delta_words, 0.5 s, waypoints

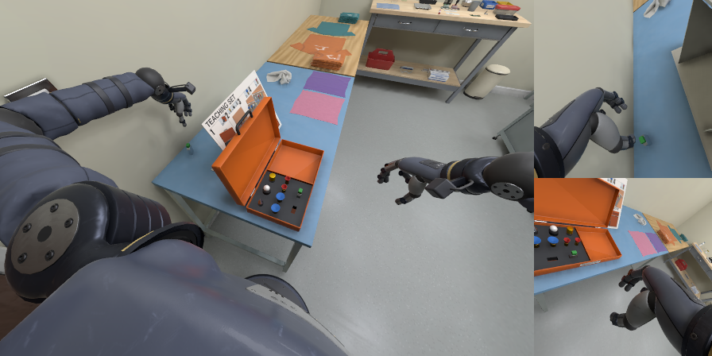R 335 406 253, -1 100 0, -22 0 97, 52, tips 15 13 124, 24 81 125, 6 80 126, -10 40 66, -22 39 59. L -331 450 622, -4 100 0, 5 0 -100, 51, tips 15 -14 124, 24 -80 125, 6 -80 125, -10 -40 66, -22 -39 59. Base. Head 32 54. Camera 637, 0 81 58, 100 0 0

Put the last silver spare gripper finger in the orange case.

R right 0 open 1t500500500i500500500m500500500r500500500l500500500 L left 36 down 107 near 19 tipaway 0 open 1t500500500i500500500m500500500r500500500l500500500 B500500500 E499500
